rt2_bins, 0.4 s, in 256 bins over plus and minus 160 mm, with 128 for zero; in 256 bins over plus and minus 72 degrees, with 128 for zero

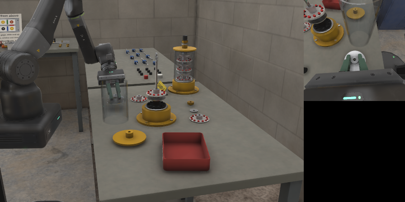R 400 119 55, 22 -68 -70, -95 -31 0, 23. Base. Camera 527 -1110 475, 2 94 -34, 100 -2 0

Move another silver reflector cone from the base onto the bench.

0 128 127 112 128 128 128 163 128 128 128
